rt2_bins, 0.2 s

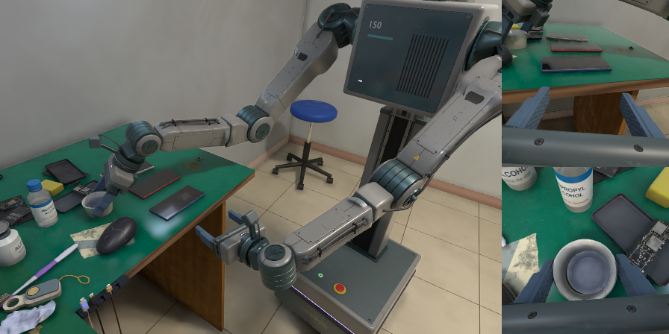R 841 -405 29, 59 -24 -77, -37 -93 1, 74. L 669 -138 26, -10 -98 -17, -99 10 0, 86. Camera 1037 292 533, -64 -57 -52, -69 72 5

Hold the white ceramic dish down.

0 128 128 128 128 128 128 93 128 128 128 128 128 128 56
